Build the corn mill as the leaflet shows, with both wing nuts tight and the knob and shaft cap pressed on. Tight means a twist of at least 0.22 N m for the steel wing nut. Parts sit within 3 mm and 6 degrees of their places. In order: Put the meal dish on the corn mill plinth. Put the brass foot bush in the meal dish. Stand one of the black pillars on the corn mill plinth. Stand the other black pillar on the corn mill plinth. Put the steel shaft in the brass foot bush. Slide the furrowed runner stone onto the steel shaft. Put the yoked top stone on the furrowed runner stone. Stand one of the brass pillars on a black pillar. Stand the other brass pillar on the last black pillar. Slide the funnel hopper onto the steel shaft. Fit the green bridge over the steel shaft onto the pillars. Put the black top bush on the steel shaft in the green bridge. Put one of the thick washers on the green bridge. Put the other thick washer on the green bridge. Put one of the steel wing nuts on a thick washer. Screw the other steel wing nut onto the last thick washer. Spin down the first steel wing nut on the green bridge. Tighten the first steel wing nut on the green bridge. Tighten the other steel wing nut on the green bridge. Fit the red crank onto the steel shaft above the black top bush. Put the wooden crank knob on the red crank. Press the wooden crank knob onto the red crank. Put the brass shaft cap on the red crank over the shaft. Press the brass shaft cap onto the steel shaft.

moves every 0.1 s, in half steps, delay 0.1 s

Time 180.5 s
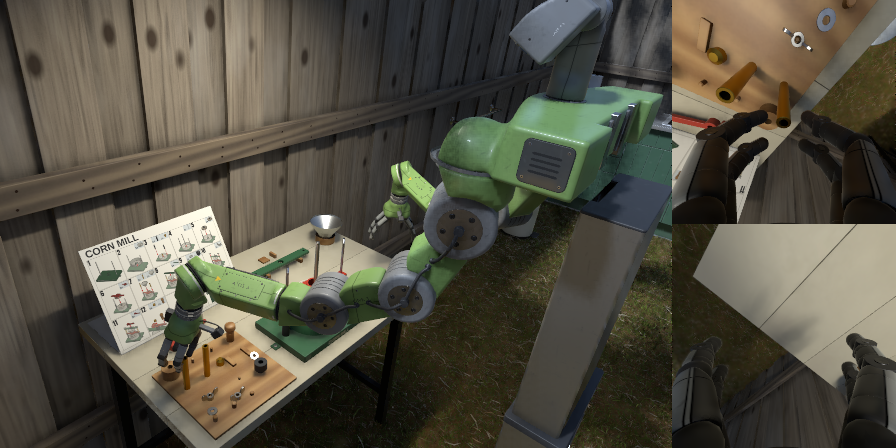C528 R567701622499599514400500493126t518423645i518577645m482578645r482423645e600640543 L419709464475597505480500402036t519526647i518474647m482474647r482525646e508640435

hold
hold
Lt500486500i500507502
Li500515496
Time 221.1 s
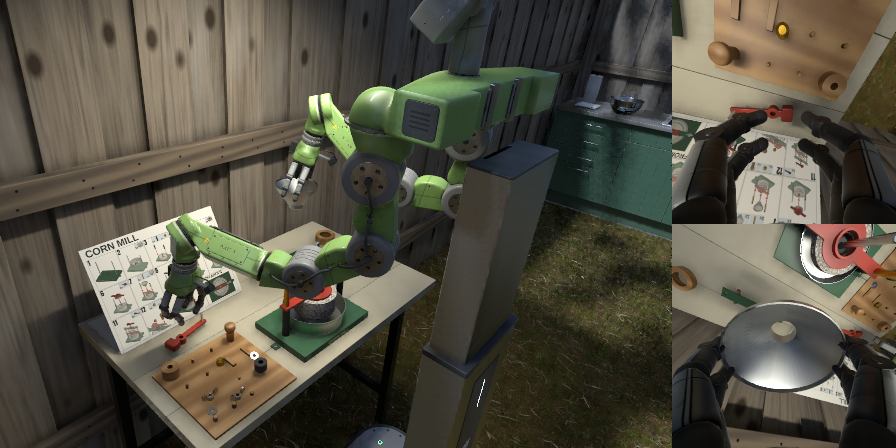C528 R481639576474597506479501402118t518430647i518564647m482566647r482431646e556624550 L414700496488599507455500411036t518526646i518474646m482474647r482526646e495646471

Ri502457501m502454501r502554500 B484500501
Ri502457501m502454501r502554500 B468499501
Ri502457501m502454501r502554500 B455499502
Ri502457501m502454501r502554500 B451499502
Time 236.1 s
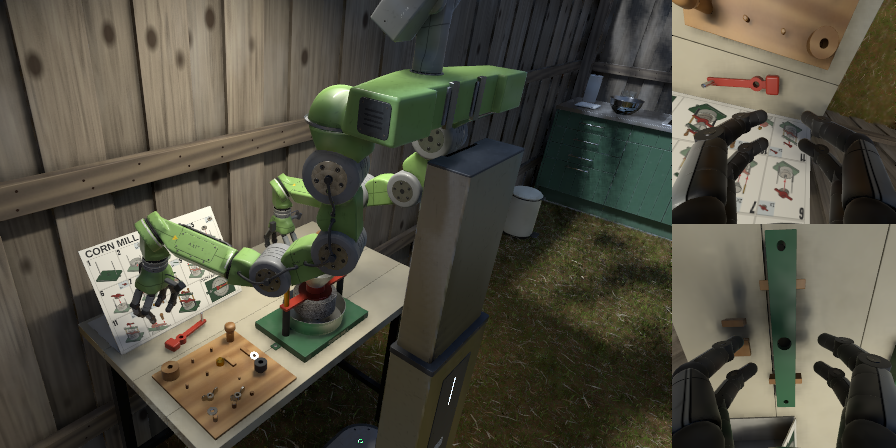C528 R468719610500600500575500434080t518449647i518544647m482542647r482460647e530637567 L396700496488599507455500411036t518526646i518474646m482474647r482526646e477646471

Rt500510500i500496500r500502500
Rt500501500i500494500m500494500r500506500
Rt500511498i500478496m500479496r500520496
R502504500t500501500i500498500m500498500r500501500
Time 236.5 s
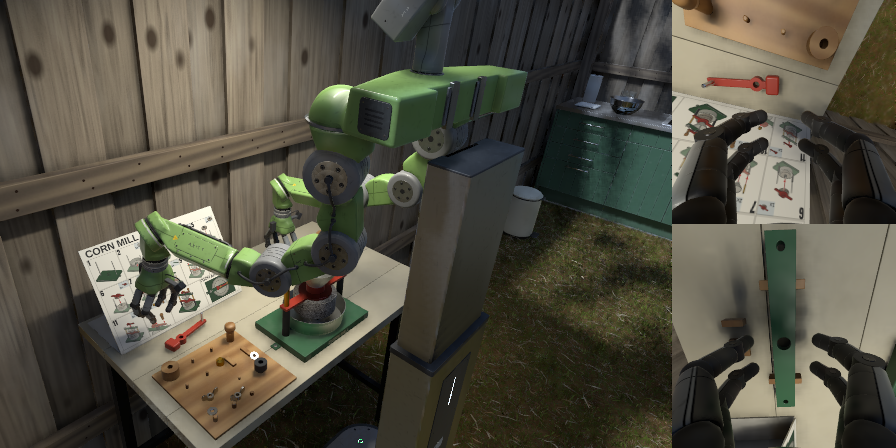C528 R468719610500600500575500434063t518459647i518538647m482538647r482462647e530637567 L396700496488599507455500411036t518526646i518474646m482474647r482526646e477646471

R502520498500498500500t500503500i500504500m500505500r500495500
R502532498
R500534498
R502532498500500500500
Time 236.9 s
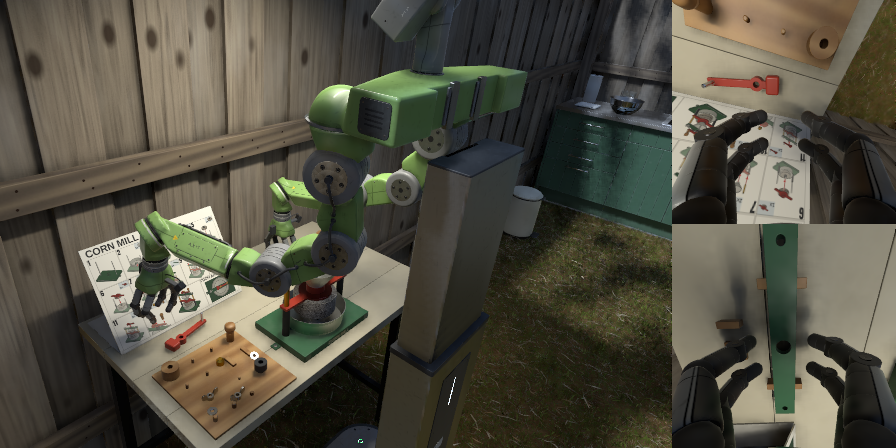C528 R468723610500600500575500434058t518462647i518536646m482536646r482464646e528637568 L396700496488599507455500411036t518526646i518474646m482474647r482526646e477646471

R502524500
R502516500
hold
hold
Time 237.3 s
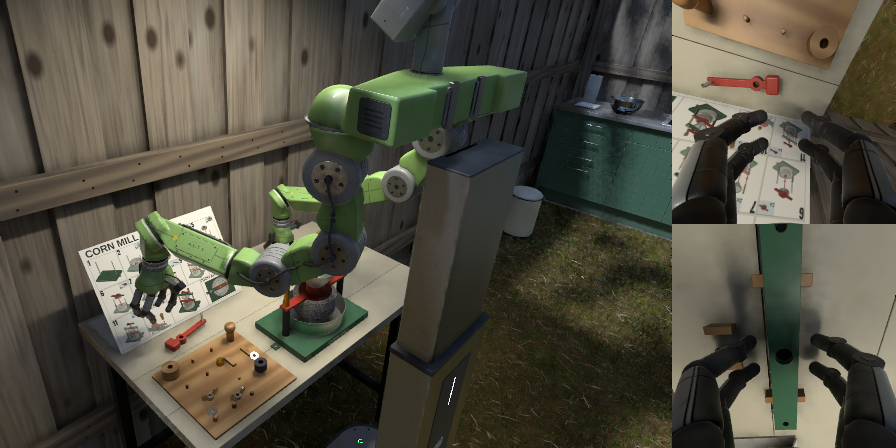C528 R468728610501600500575499434059t518462647i518538646m482538646r482462646e527637569 L396700496488599507455500411036t518526646i518474646m482474647r482526646e477646471

hold
hold
Rt500505500i500496500m500496500r500504500
Rt500510500i500490500m500490500r500510500
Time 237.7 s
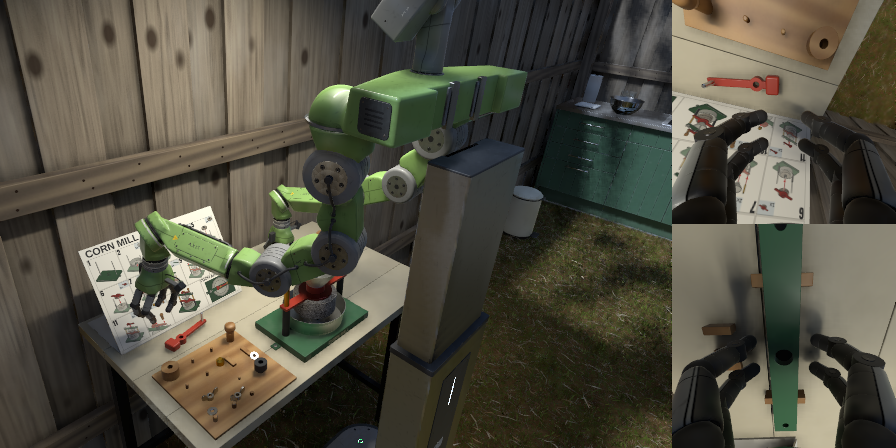C528 R468729610500600500575500434059t518462647i518538646m482538646r482462646e527637569 L396700496488599507455500411036t518526646i518474646m482474647r482526646e477646471

Rt500512500i500488500m500488500r500512500
Rt500512500i500488500m500488500r500512500
Ri500489500m500488500r500511500
Rt500506500i500495500m500495500r500504500
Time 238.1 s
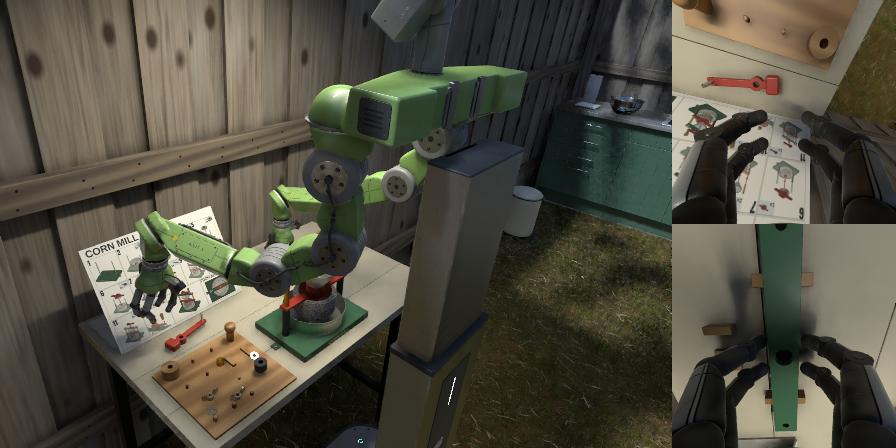C528 R468729610500600500575500434033t518476647i518525646m482526646r482475646e527637569 L396700496488599507455500411036t518526646i518474646m482474647r482526646e477646471

Rt500501499i500499500m500499500r500500501
Rt500510497i500487496m500488496r500512496
Rt500521491i500472488m500472488r500528488
Rt500530486i500461479m500461479r500539479
Rm500462480r500538480
Rt500528487
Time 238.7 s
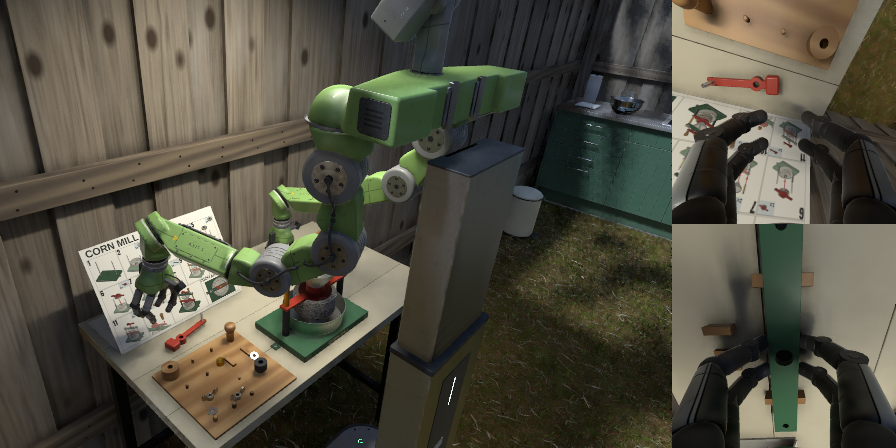C528 R468729610500600500575500434027t518479646i518522646m482522646r482478646e527637569 L396700496488599507455500411036t518526646i518474646m482474647r482526646e477646471

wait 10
R504492500
R504482500
R502472500
R500470500
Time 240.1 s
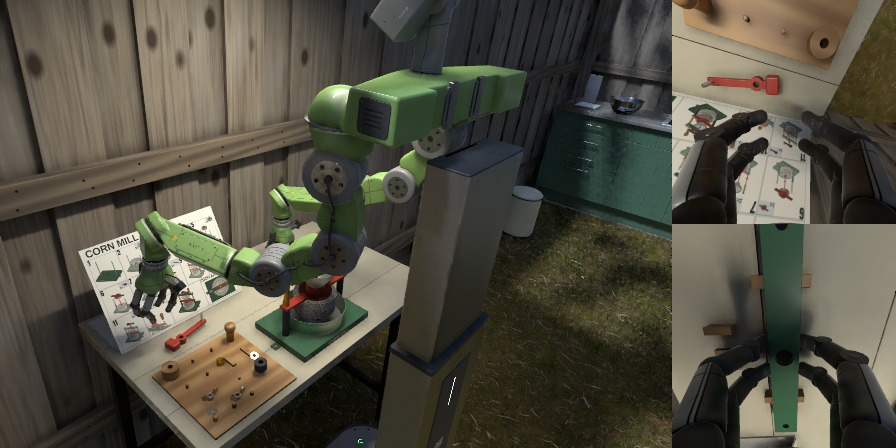C528 R468727610500600500575500434027t518479646i518522646m482522646r482478646e527638568 L396700496488599507455500411036t518526646i518474646m482474647r482526646e477646471

R502474498
hold
R502492500
hold
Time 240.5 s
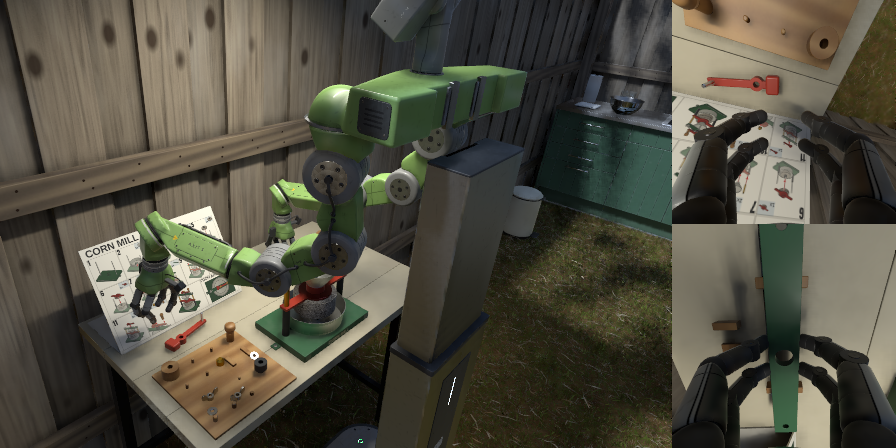C528 R468724610500600500575500434027t518479646i518522646m482522646r482479646e528637568 L396700496488599507455500411036t518526646i518474646m482474647r482526646e477646471

hold
R494472492
R484446484
R474422479
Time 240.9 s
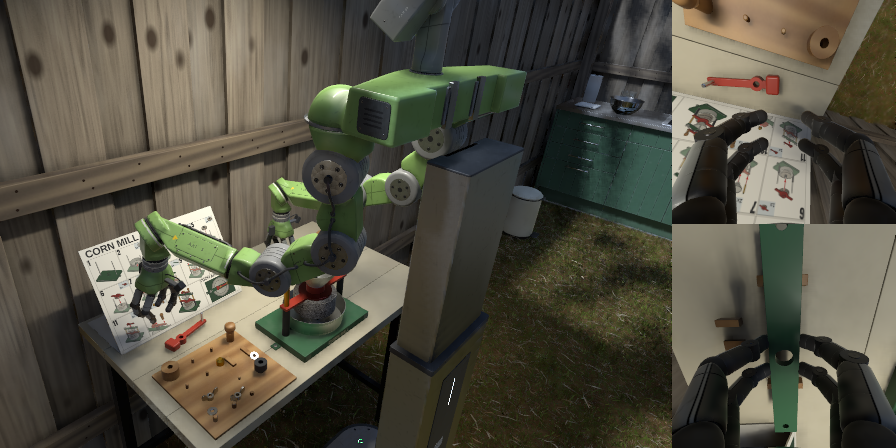C528 R467720609500600500575500434027t518479646i518522646m482522646r482479646e528637567 L396700497488599506455500411036t518526646i518474646m482474647r482526646e477646471

R471412475
R465404475
R467406475
R465404475
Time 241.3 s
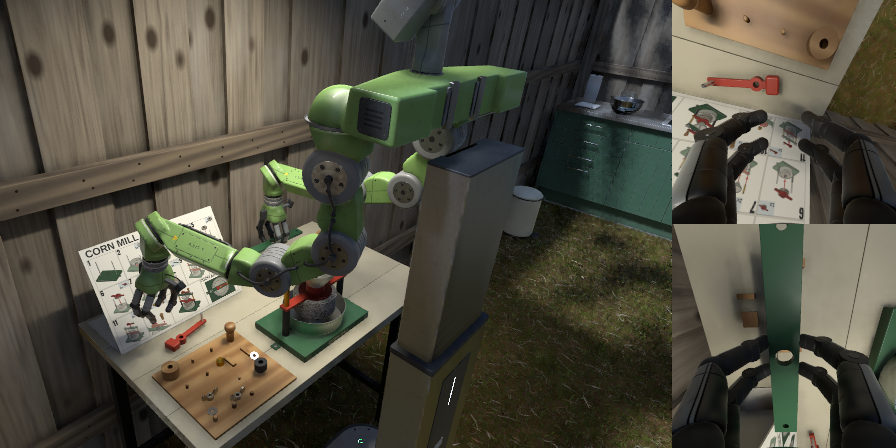C528 R460703604500600500575500434027t518479646i518522646m482522646r482479646e527633565 L396700496488599507455500411036t518526646i518474646m482474647r482526646e477646471

R465404473
R465406473e468446497 Le498502502
R463406471500498500500e464444497
R461408469e462442497 Le496500502
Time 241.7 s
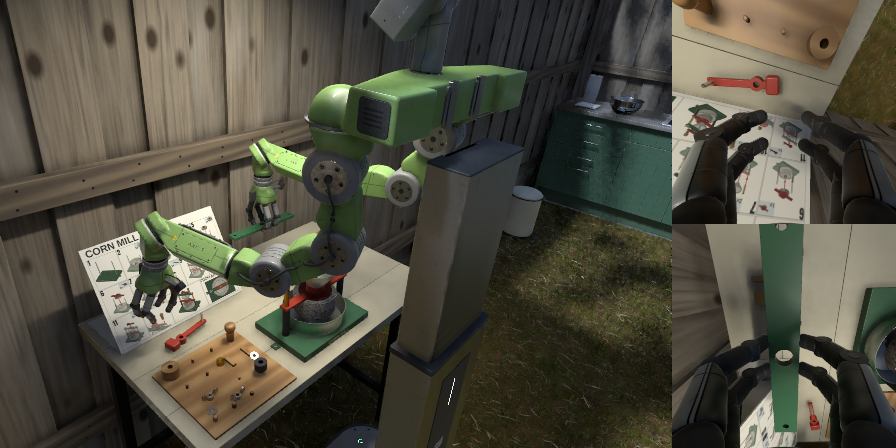C528 R452684599500600500575500434027t518479646i518522646m482522646r482479646e522624563 L396700496488599507455500411036t518526646i518474646m482474647r482526646e477647471

R459408469
R459412467
R457412467
R459416467500500498500
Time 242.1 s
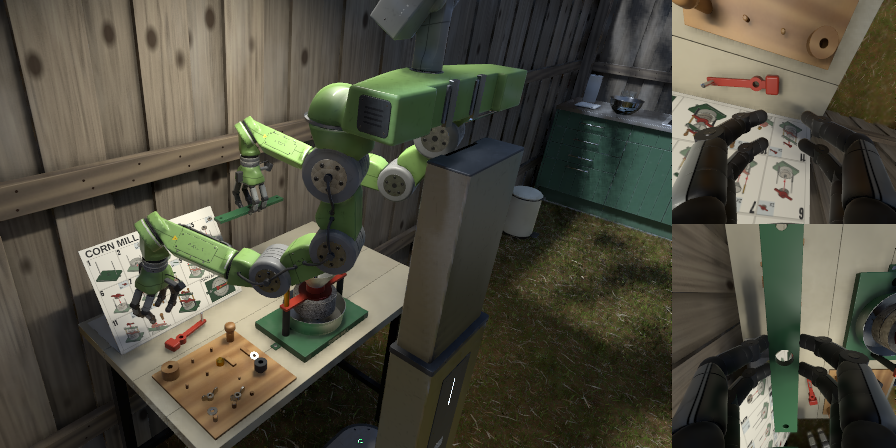C528 R442665592500600500576500435027t518479646i518522646m482522646r482479646e515612562 L396700496488599507455500411036t518526646i518474646m482474647r482526646e477647471

R461420469e458446495
R471438475e474476499 Le496496502
R482456484e478472499 Le496496502
R494476492e486476500
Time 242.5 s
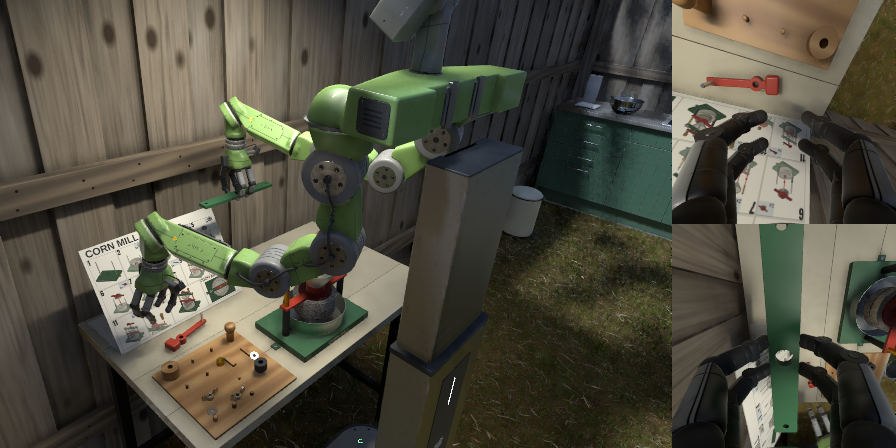C528 R434651586501600500576499435027t518479646i518522646m482522646r482479646e506603560 L395700496488599507455501411036t518526646i518474646m482474647r482526646e477647471

Re494490500
hold
hold
R504494500
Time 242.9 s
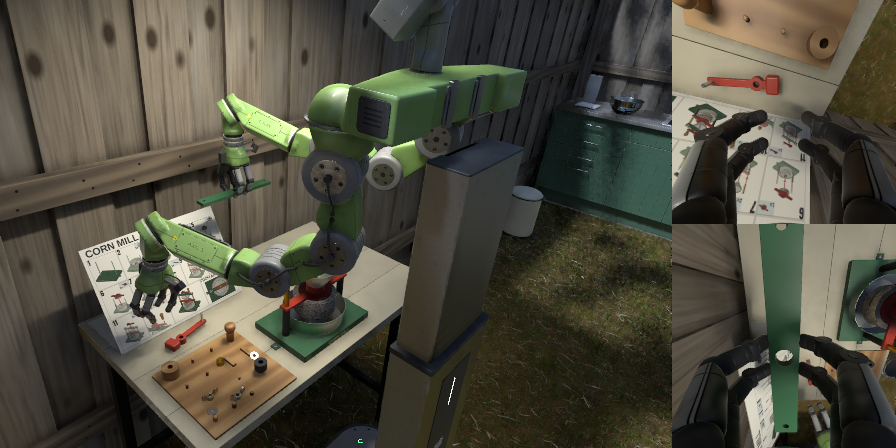C528 R433650585501600500576499435027t518479646i518522646m482522646r482479646e505600560 L396700496488599507455500411036t518526646i518474646m482474647r482526646e478647471

B494500500
B483500500
B470500500
B459500500
